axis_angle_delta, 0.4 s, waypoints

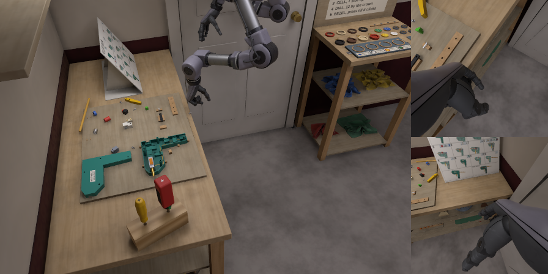R 222 -64 1048, -37 44 -82, 92 6 -39, 96, tips 15 -12 123, 26 105 124, 5 106 125, -16 106 122, -40 102 103. L 121 292 892, -58 -26 -77, -76 -15 63, 19, tips 15 -23 124, 23 -70 126, 5 -44 74, -11 -40 66, -27 -37 59. Base. Camera -395 1469 1846, 30 -67 -68, -93 -37 -4

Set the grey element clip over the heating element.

right position: 0.0 0.0 0.0; rotation: -0.91 -0.42 -0.05 0.1
left position: -3.6 1.3 -1.4; rotation: 0.15 0.19 0.97 29.9; gripper: 1.9; thumb: 0.0 0.0 0.0; index: 0.0 0.0 0.0; middle: 0.0 0.0 0.0; ring: 0.0 0.0 0.0; little: 0.0 0.0 0.0
base: 0.0 0.0 0.0
